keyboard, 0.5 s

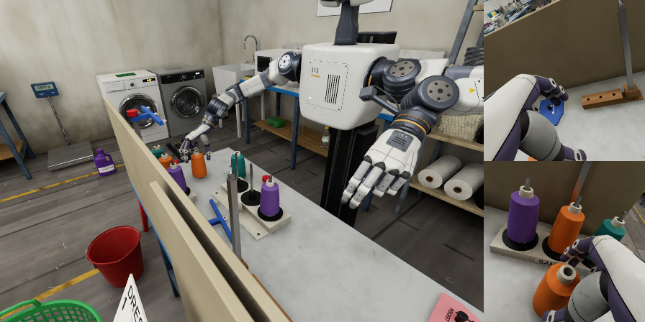R -197 453 840, 2 94 -34, -92 -12 -38, 73, tips 15 2 124, 24 91 126, 6 90 125, -10 40 66, -22 39 59. L 217 298 387, -33 95 0, 59 21 78, 73, tips 15 -3 125, 24 -91 126, 7 -91 126, -10 -40 66, -22 -39 60. Camera 535, -2 49 87, 100 4 0

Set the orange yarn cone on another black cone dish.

R> f2 x18 thumb 0 12 0 index 0 -11 0 middle 1 -12 0 L> x1
